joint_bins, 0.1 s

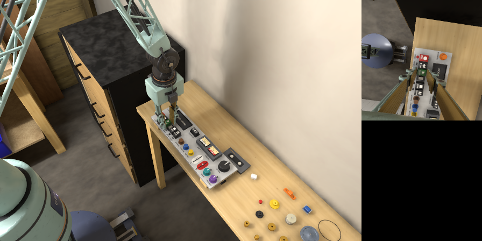R joints -1 37 122 1 21 88, 662 15 62, -1 0 -100, 100 4 -1, 37. Torso joints 163. Base. Camera 331 -625 947, 33 54 -78, 84 -55 -2

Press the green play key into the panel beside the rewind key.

128 128 128 128 128 128 64 128 128 128 128
